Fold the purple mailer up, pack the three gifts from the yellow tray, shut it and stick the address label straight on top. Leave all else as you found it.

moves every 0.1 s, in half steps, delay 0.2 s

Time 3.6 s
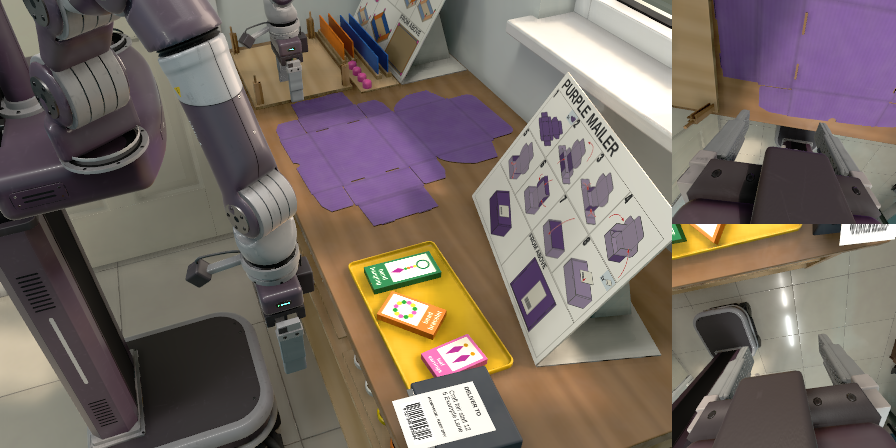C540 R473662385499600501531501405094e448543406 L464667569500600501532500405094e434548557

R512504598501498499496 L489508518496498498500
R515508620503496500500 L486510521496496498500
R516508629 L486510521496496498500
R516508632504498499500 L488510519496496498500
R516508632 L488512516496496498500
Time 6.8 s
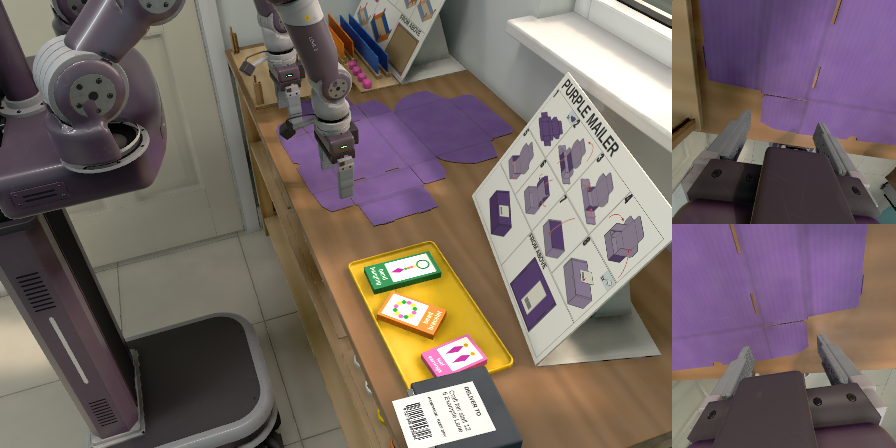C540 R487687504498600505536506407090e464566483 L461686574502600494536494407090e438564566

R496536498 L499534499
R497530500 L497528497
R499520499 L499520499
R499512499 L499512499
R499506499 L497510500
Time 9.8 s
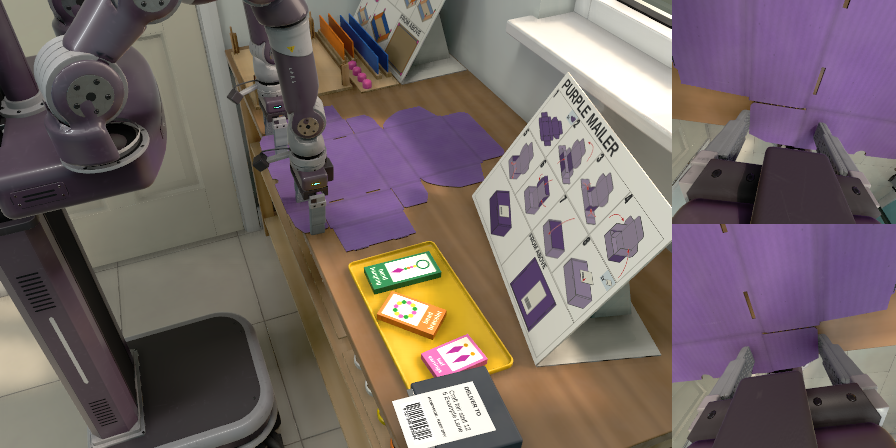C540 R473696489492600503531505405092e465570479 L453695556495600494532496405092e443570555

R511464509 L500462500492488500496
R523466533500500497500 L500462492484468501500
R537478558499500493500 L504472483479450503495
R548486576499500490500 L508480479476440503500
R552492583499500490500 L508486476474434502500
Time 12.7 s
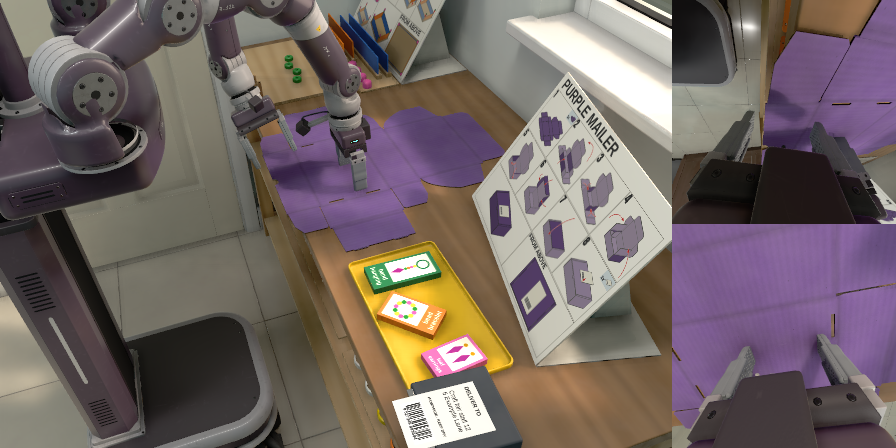C540 R495697522505600502531500405090e464582494 L455694540536590474591472530081e424574552

R499526499 L518500508
L515500508
L513500505
hold
hold
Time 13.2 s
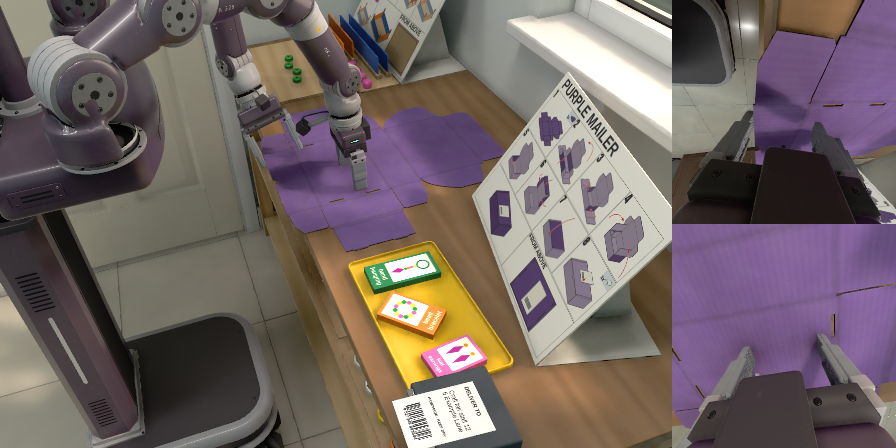C540 R495697522505600502531500405090e464582494 L458694542535590474591473530081e426575553

R497526497
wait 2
L511496503
L514494503
L515488505
L517482504
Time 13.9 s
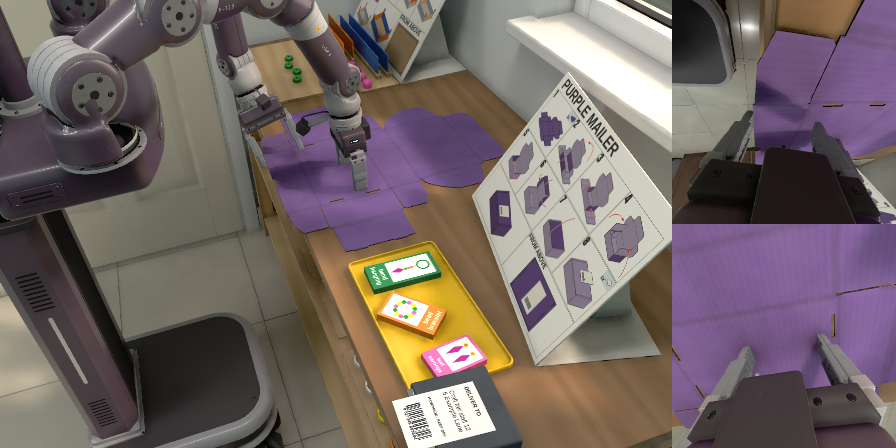C540 R495697522505600502531500405090e464582494 L458694542535590474592473530082e427575553

L517476504
L520472504
L524468505
L529462505499498499500
R496526496 L539462510497498506500
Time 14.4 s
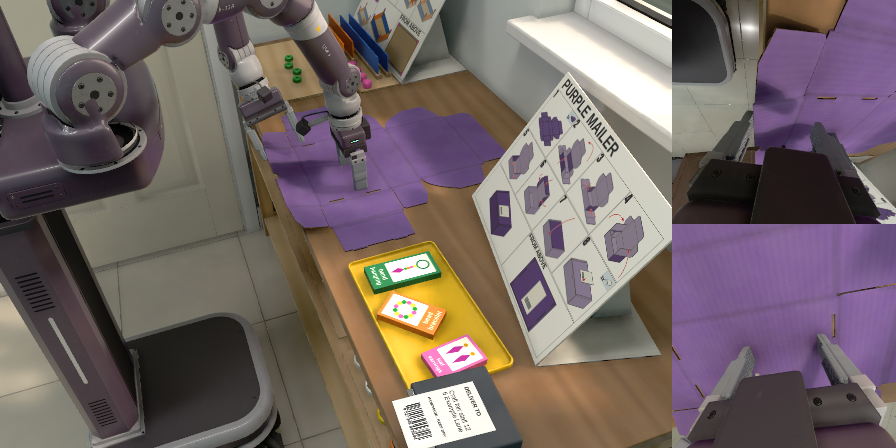C540 R495697522505600502531500405090e464582494 L459690543534590474592474529082e427570553

L550464513495498510500
L564470517494498514500
L571478519492498518500
L573490520492498521500
L570504520494498520500
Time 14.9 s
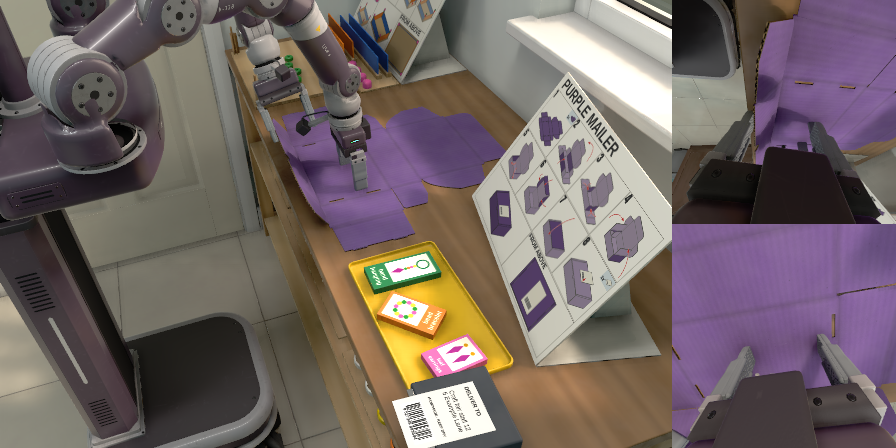C540 R496697522505600502530500405090e464582495 L468680545526592471594483530081e435561555

L563518521497500514500
L556526519498500507500
L545530516
L535528511
L524520508
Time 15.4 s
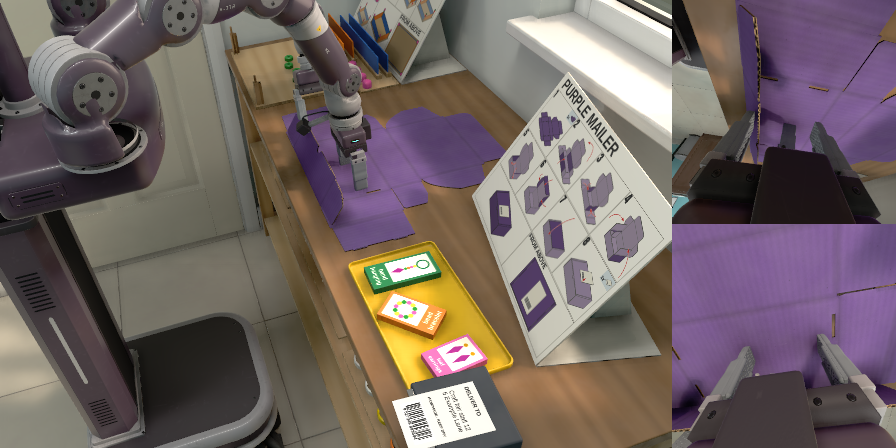C540 R496697522505600502530500405090e464582495 L484683550510593466595501531081e447569559

L520516506
hold
hold
hold
hold
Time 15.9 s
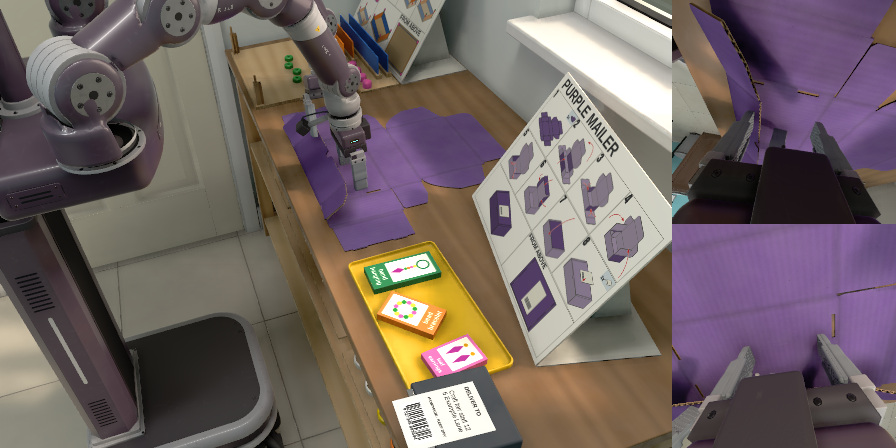C540 R496697522506600502530500405090e464582495 L488686552508593465595503531082e449574559

hold
hold
hold
hold
hold
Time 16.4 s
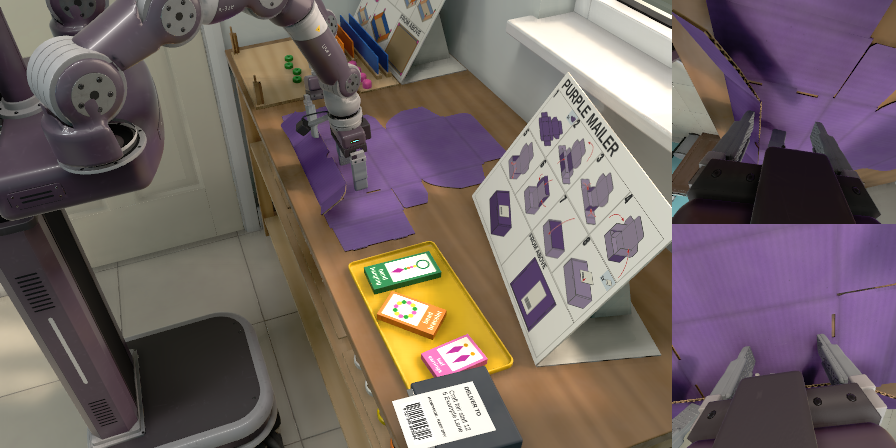C540 R496697522505600502530500405090e464582495 L488687552509593465595503531082e449575559

hold
L500494500
L487484495
L464474490
L441466486503500500500
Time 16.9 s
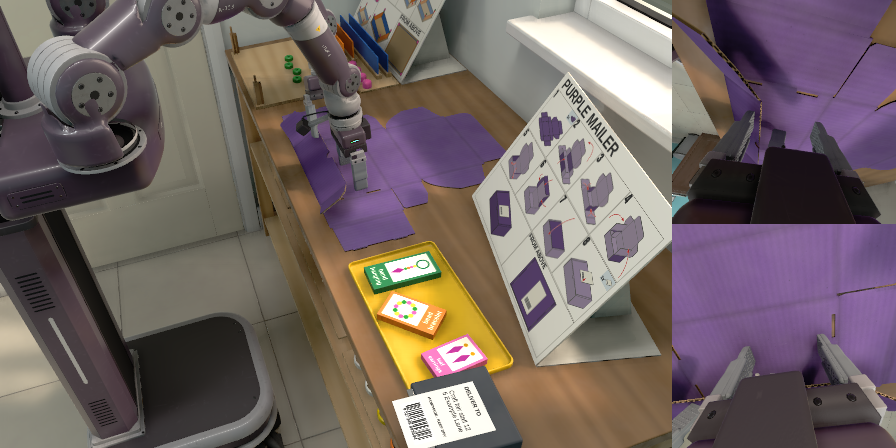C540 R496697522505600502530500405090e464582495 L488687552509593466595502531082e448574559

R496524496 L424470497508500503500
R496520496501500499497 L417476514515500505490
R496504493500502500500 L417480533522496509500
R496484487501510501483 L419484548528492512479
R497458476501528504500 L423484552529488514500
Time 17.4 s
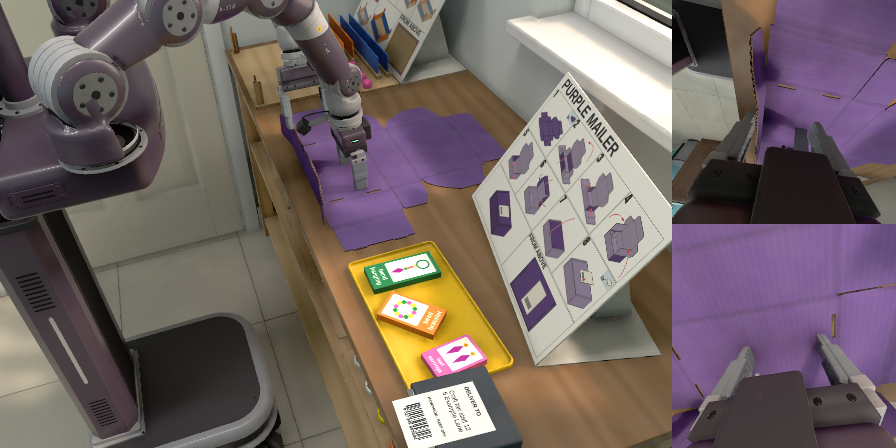C540 R496697522505600502531500405088e464581494 L472679552510595472595499532071e442560558

R497436464500544506484 L430484548529484514491
R496436449500560506500 L446488536524484511500
R496444436500570506491 L464494523517488506500
R493450425501574504500 L478500509510494505500
R488454419500576503494
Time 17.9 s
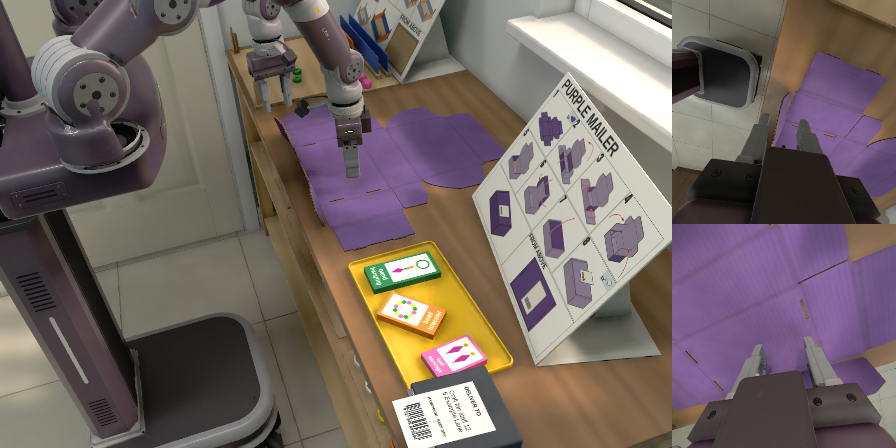C540 R495686515502600501499501400055e464570489 L455675565502600496590500543041e437550560

R479464421499576501500
R468476426499576501500
R456488434500576503500 L497498500
R450498443500574503500
R448504447499572501500
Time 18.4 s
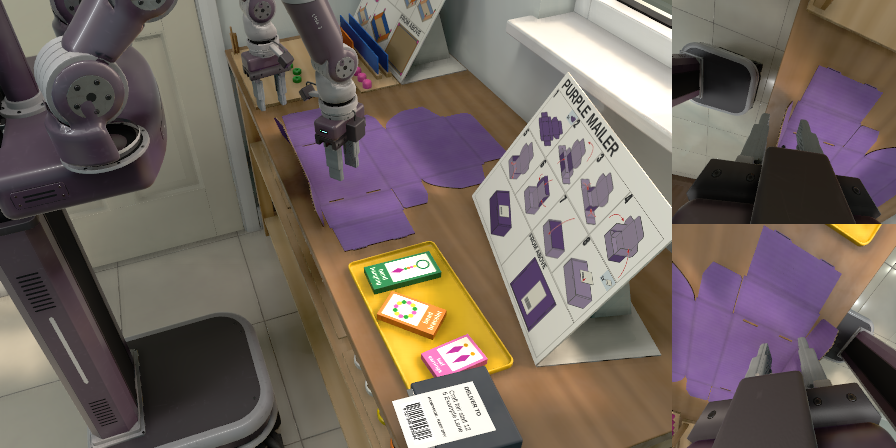C540 R491675495501600501434501425040e463555477 L452675566500600500589500546041e438550559

R451504453500566500500
R460504463500550500500
R473502476499532501500
R486502488499516501500
hold
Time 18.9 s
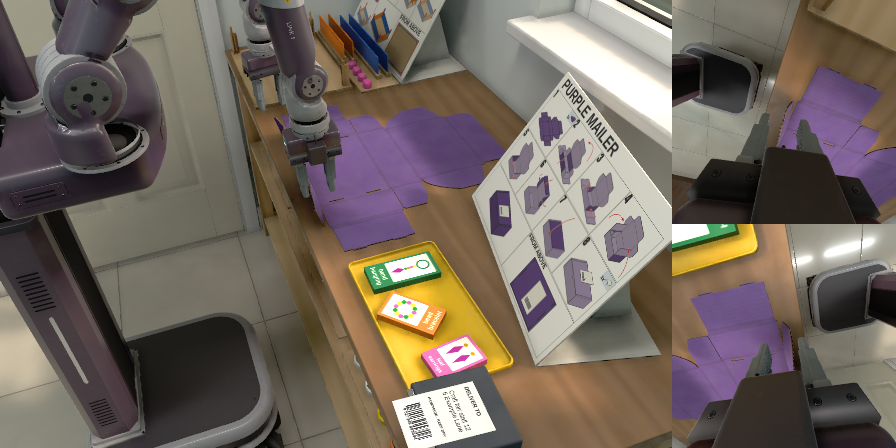C540 R479675482501600501403501477040e461551472 L452675566500600500589500546041e438549559

R499500499500500500500
hold
hold
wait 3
L496498498
hold
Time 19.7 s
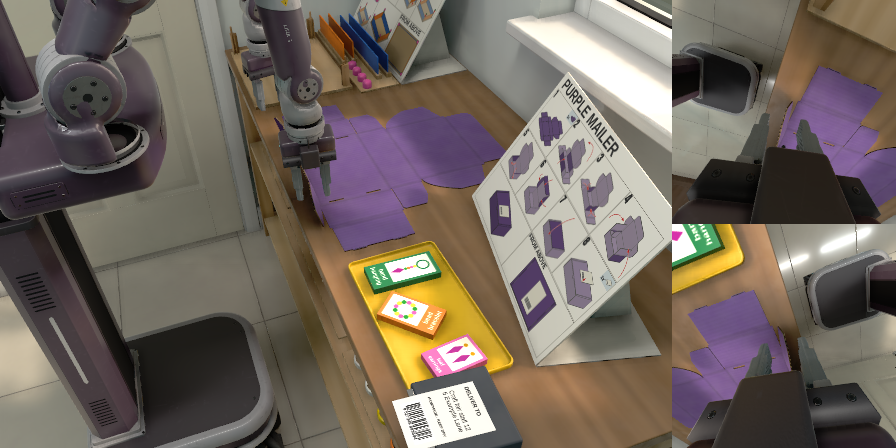C540 R477676480500600500401500484040e461550471 L452675566500600500589500546041e438550559

hold
hold
R497512500500502500494 L501512501500500500494
R497526503500502500487 L503528503500502500487
R497538503 L501538501
R499540501500500500494 L500540500500500500493
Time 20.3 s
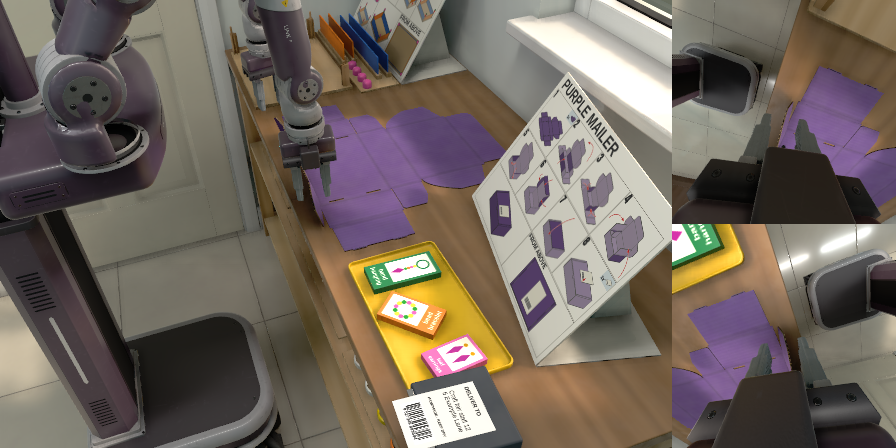C540 R477677480500600500401500485037e462551472 L452676566500600500589500546035e438550560

R497526500 L500528500
R499510499 L499512499
R499502499
hold
hold
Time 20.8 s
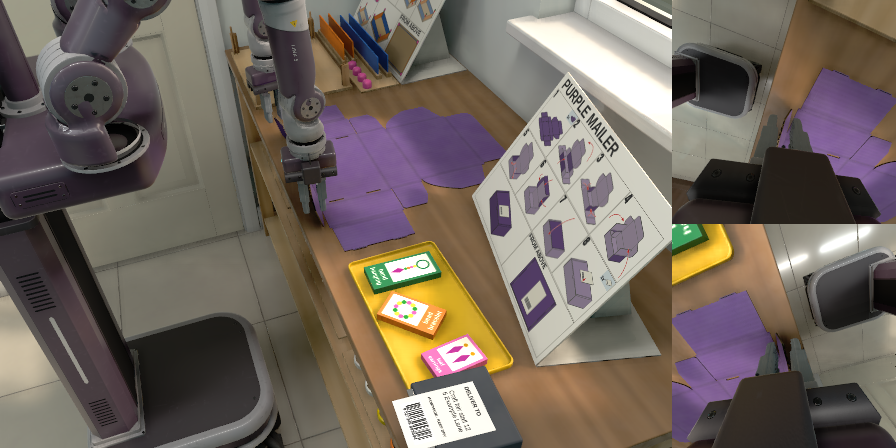C540 R477685481500600500401500485021e465559474 L453684567499600500589501545021e442558561

R500500500501500499479 L500500500500500500479
hold
hold
R492504497500500503500
hold
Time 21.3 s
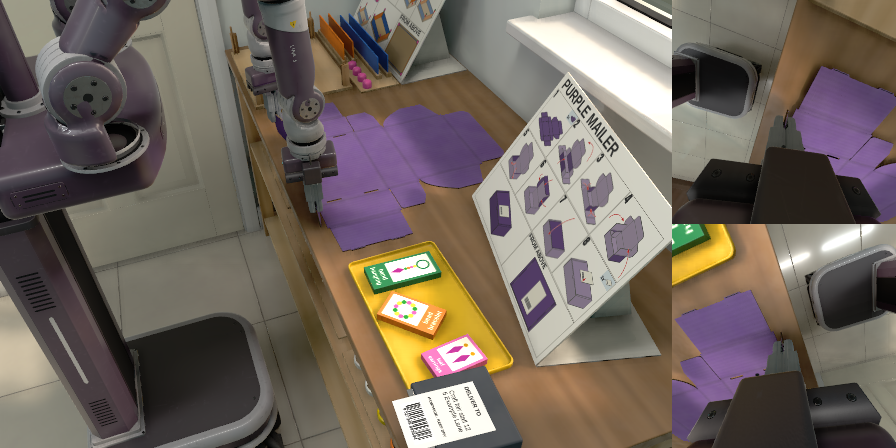C540 R478684481501600501401501486002e465558474 L453684567500600500589500545003e442558562

hold
hold
R504504502500480503500 L506498500499516501500
R515504505499462501500 L518498505500536503500
R529504511500444500500 L534498507499556501500
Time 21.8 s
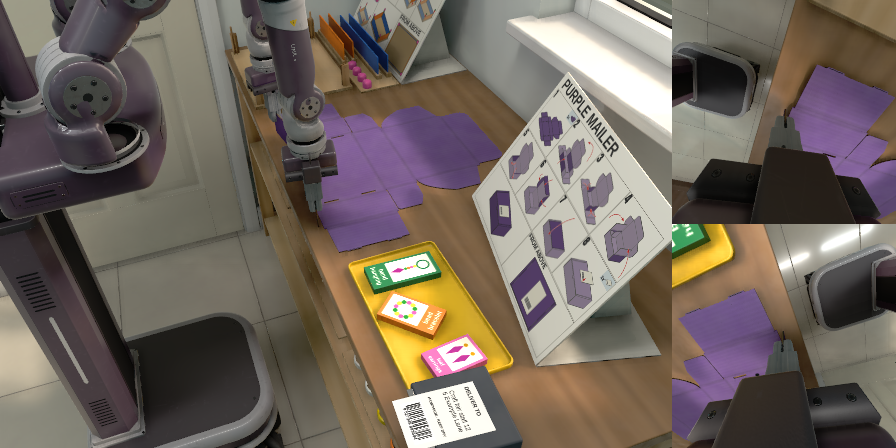C540 R478684481501600500401501487002e465558474 L453684567501600501589499545002e442558561

R536504518501428499500 L544498506499570501500
R540502526501422499500 L550498501497578500500
R538502530500422497500 L553498495499578499500
R534502534500422497500 L550498489500578497500
R530500538500424497500 L547498484500578497500
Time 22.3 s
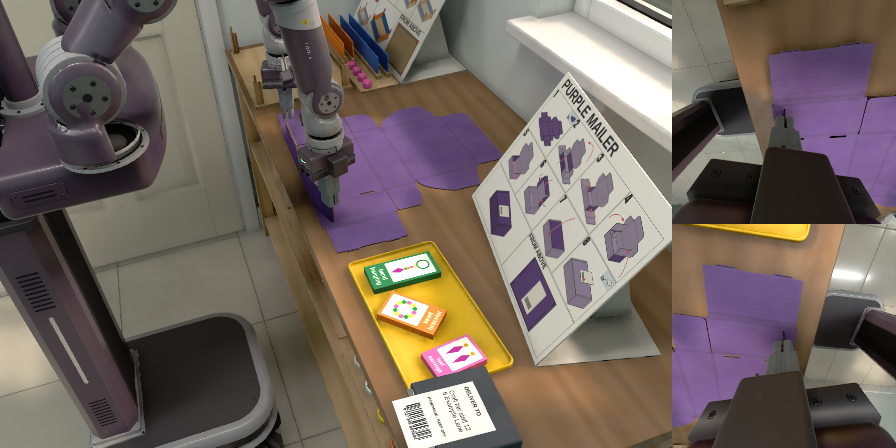C540 R486684485499600500422499437002e467560474 L462684569499600500600501493002e444560561

R521500541500424497500 L542498478500578497500
R514502542501424499500 L535498473497576497500
R505502541500422500500 L530498467497576497500
R500500541501422499500 L524498464499578496500
R491500541501422499500 L519498461499578496500
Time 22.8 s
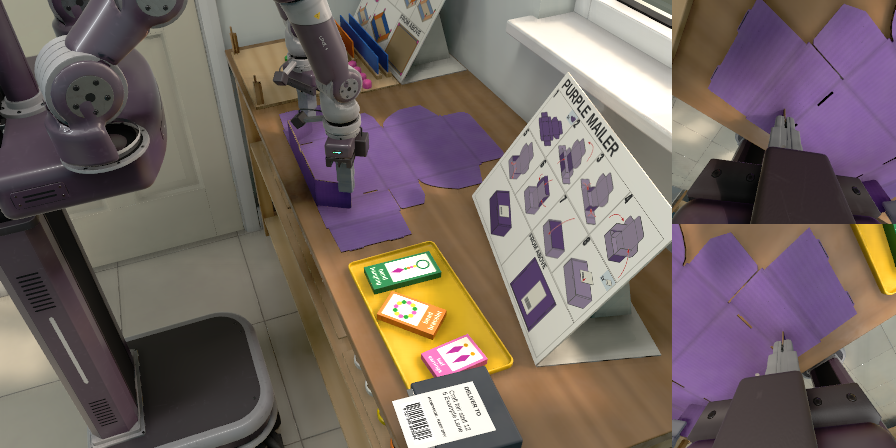C540 R493684494499600500478500403002e467564479 L473684565499600500574501432002e447563555

R484502539500420500500 L513498458499578496500
R479502536499420501500 L506496459497578497500
R473502533499420501500 L500496459497578497500
R466502526499420501500 L495496459497578497500
R462504521499420501500 L489494458497578497500
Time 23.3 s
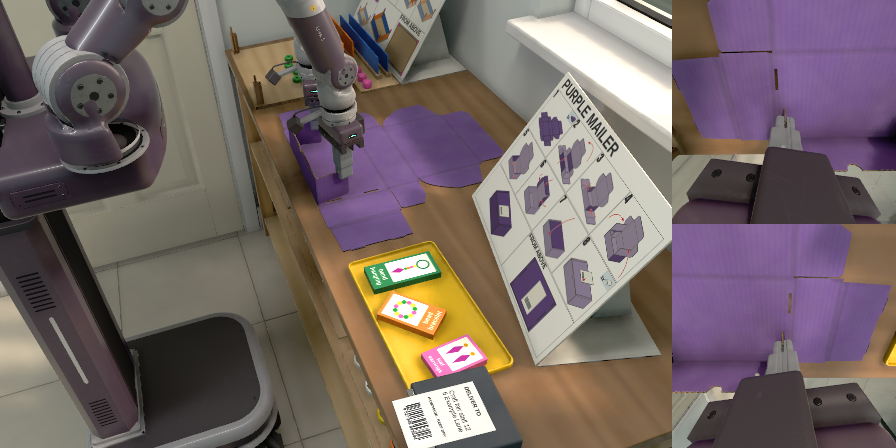C540 R491684506501600501548500412002e464565486 L478684555498600501510501400002e449564547

R458504514497420503500 L480494461497580497500
R456504508496422501500 L474494466496578498500
R456504502496426501500 L473494473496572498500
R459506497496432501500 L473494479496566498500
R472506493496454501500 L479494486497544500500
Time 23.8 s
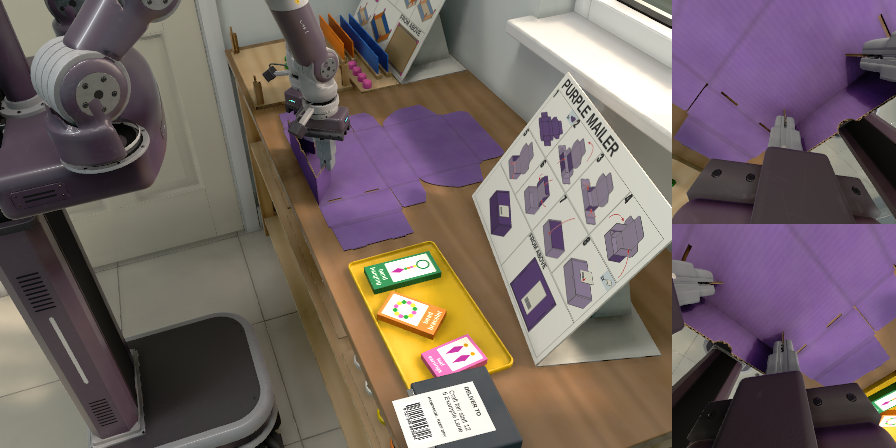C540 R482684514501600502596500473002e458564491 L475684543499600501435501424002e449562539

R485506492496478501500 L489494494499522501500
R492506491496490501500
L497492500499504499500
hold
hold
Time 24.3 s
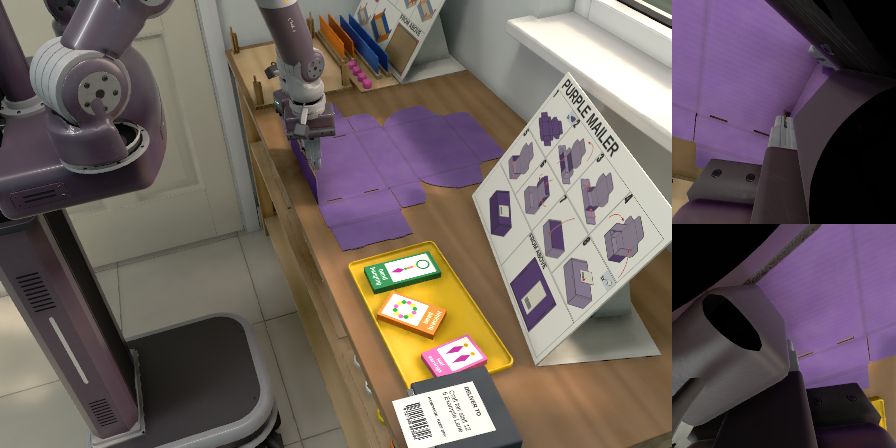C540 R476684514500600502600500507002e456563492 L471685539499600501413500450002e449561537

hold
hold
L499494501
hold
hold
R506504492497512500500 L505492506499486499500
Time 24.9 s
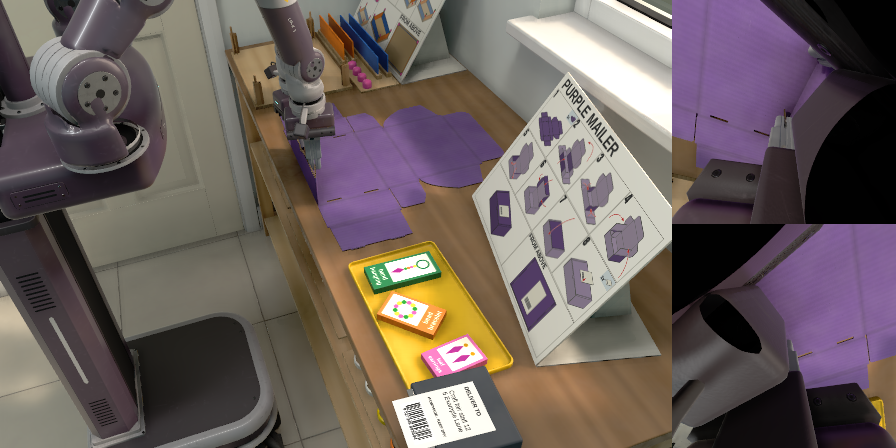C540 R476684514500600502600500507002e456562492 L471685539500600501413500450002e449561537

R517504492497532500500 L514492512499466499500
R529506487496554501500 L520494522499446499500
R536506483497570503500 L526496531499430499500
R536506477497574500500 L524494538499422499500
R537504472497576500513 L518494540499422499513
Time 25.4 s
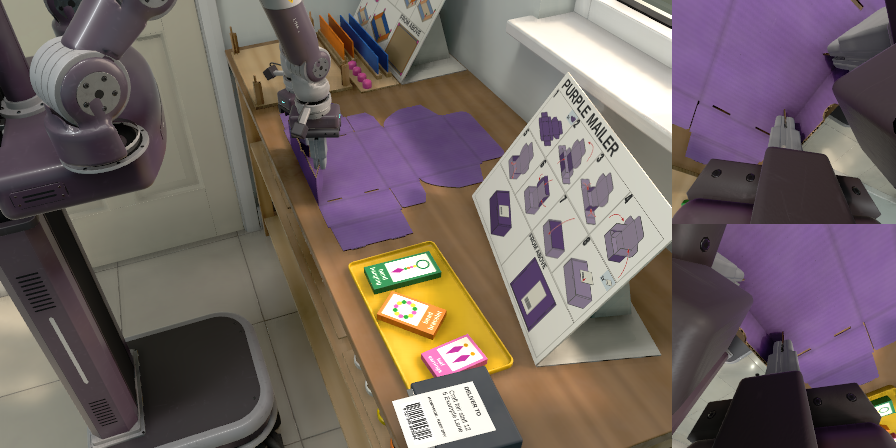C540 R480684514500600502599500483002e458564491 L474684541500600501427500432002e449562539

R531504466497576500500 L511494542499422499500
R526498463499574499535 L505490541500424500535
R520476465499570499500 L497476538501428499500
R516460467500562500509 L494460535501436499509
R530454470503544500500 L508454539499454499500
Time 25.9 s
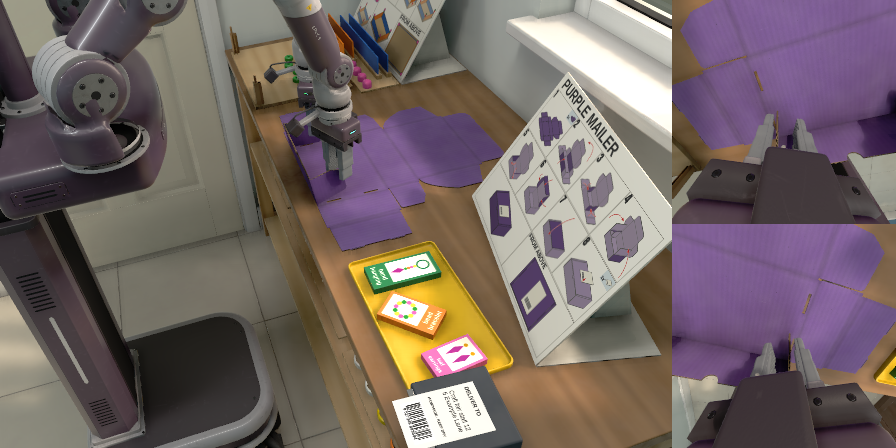C540 R489684507499600501562501422039e463565486 L478684552499600500492500400039e449563546

R552460474504526502500 L529462547496474498500
R576486479506512503500 L551486559493488498500
R591514481506504503500 L567512566492496500500
R596536483507502502500 L571536568492500497500
R590550485508500500500 L567552561493500495500
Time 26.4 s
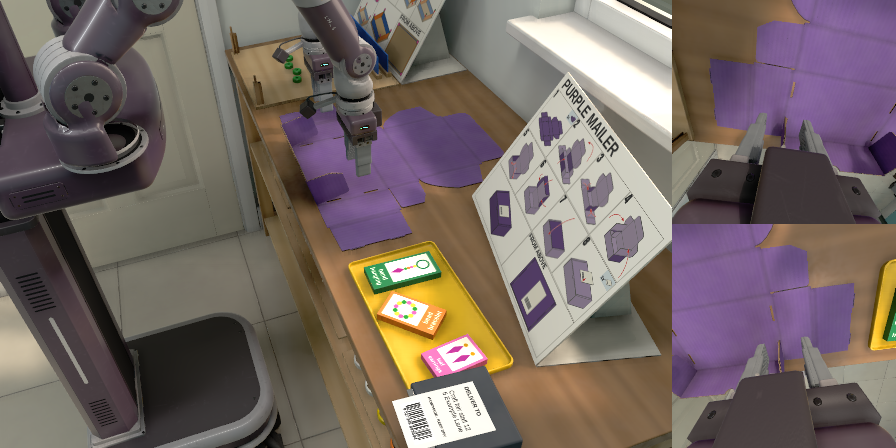C540 R501676500499600504530504405048e467561477 L484675565501600497529497404048e446560554

R573562490507500499500 L555564548494500497500
R557568497504500499500 L544570533496500496500
R533560500 L528560518
R513544502 L511544506
R503528500 L503528500
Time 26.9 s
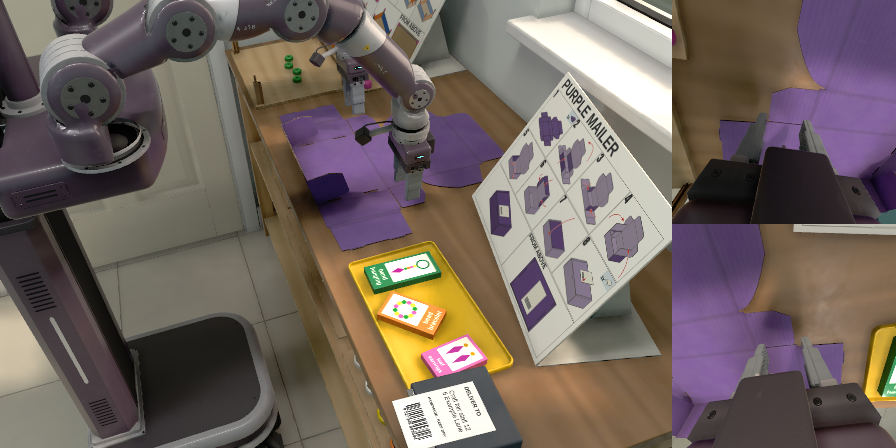C540 R524690497496599510528510405048e479584472 L501689579502599490530490405048e450587564

R500516500 L497518497
R497508500
hold
hold
R496504501 L496506496
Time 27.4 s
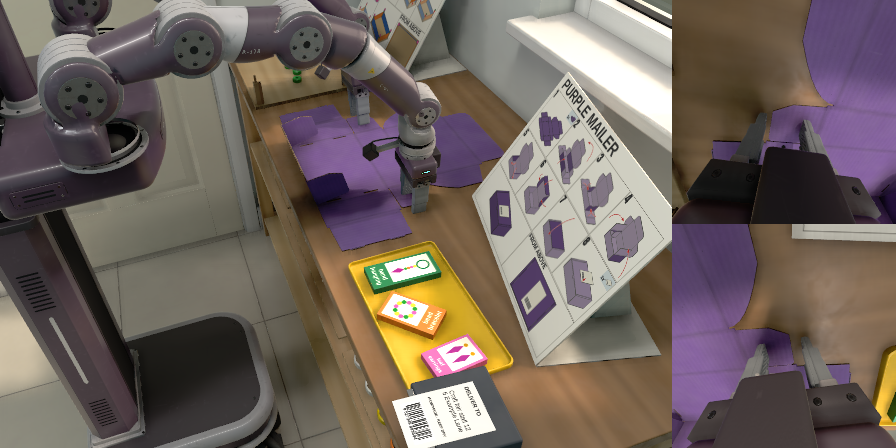C540 R525697498497599510529510405048e479593472 L503695580504600491530490405048e450596564

R491502502 L493506493
R487500509501498501500 L492504488
R485502516 L492502480
R488502514 L495502477
R491504511 L498502480
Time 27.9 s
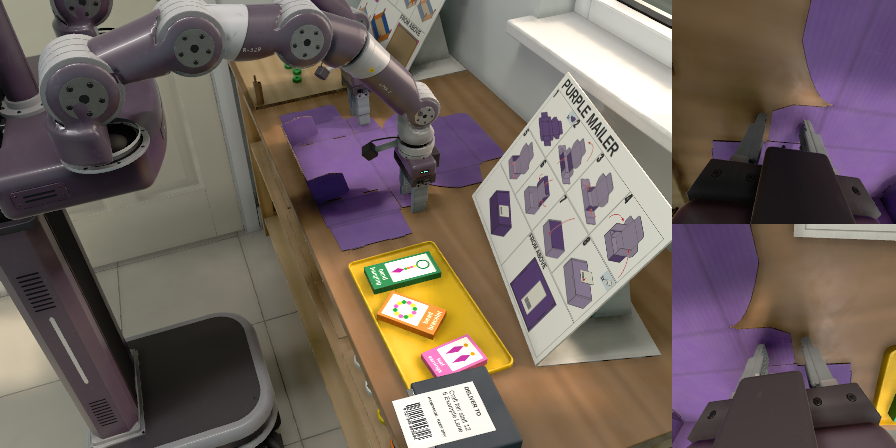C540 R525697498497599510529510405048e479592473 L502695580504600491530491405049e450595564

R494504505503500500500 L499502487
L499502490
hold
hold
L499496490
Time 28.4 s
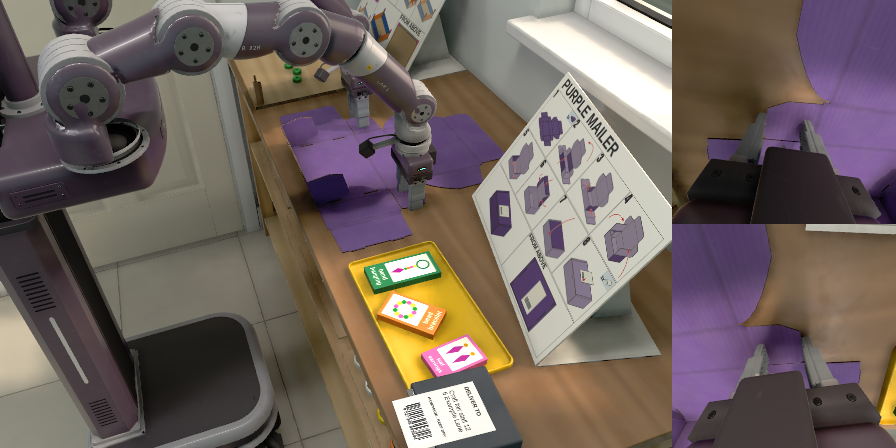C540 R524697500497600509530510405049e479592474 L502696578503600492530491405049e451594563

L500488489
L502470485
L504456478494500497500
L507450469486500491500
L509452459478500485500
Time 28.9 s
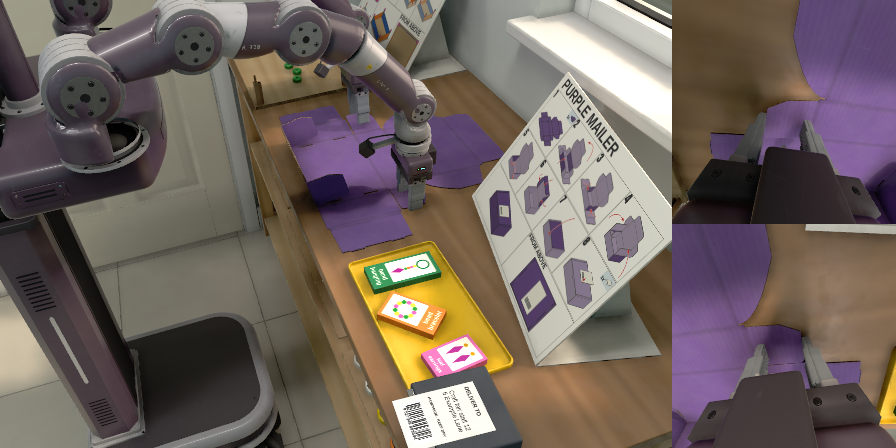C540 R524697500497600509529509405049e479592474 L502693577503600492530491405050e451590562

L510458452471500480500
L512466445467500479500
L515480440465500480500
L517494436467500482500
L517514436472500488500
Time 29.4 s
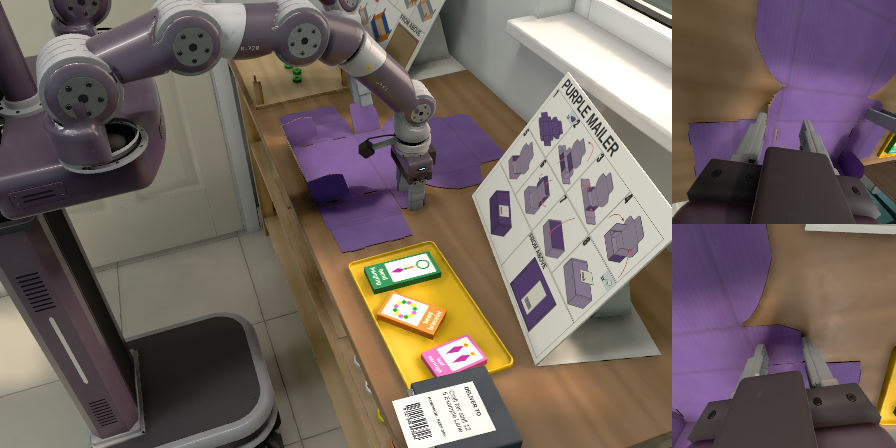C540 R524697500498600509529510405049e479592474 L505677568518594472526468409049e448577564

L517534438482500495500
L512558451496500501500
L513554467507500502500
L504550480514500503500
L499546493514500503500
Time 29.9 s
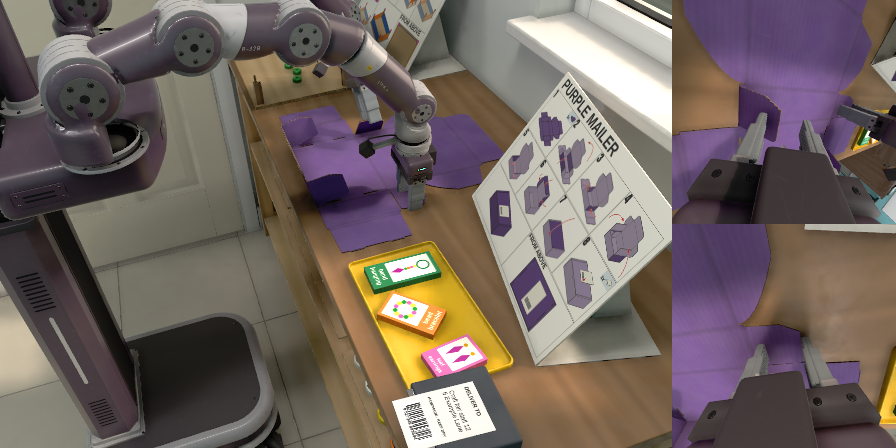C540 R524697500497600509529510405049e479592474 L510683553523589460525455414048e450581561

L496532498510500502500
L496516501
hold
hold
hold
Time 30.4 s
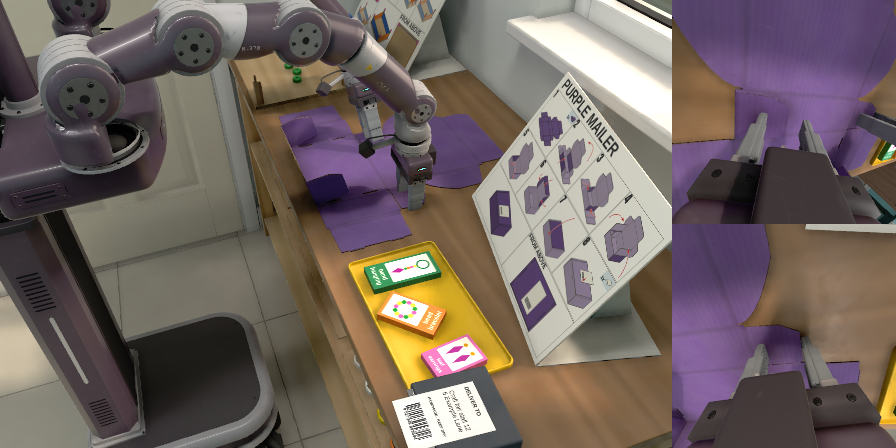C540 R524697500497600509530510405049e479592474 L510691551521592468525463411048e453588556

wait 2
L494484505503500503500
L491462514505500506500
L489438532515500511500
L481426550525502518509
L466436561523502519500
L451454567518500516514
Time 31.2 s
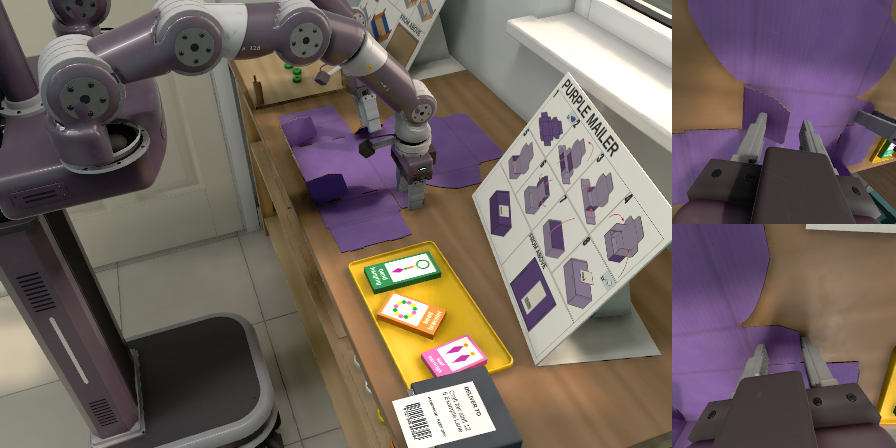C540 R524697500497600509530510405049e479592474 L509684555517595473527469409048e452580556

L436474570514500512500
L425494569509500510509
L420516560507500507500
L419532550507500505510
L419544542508502503500
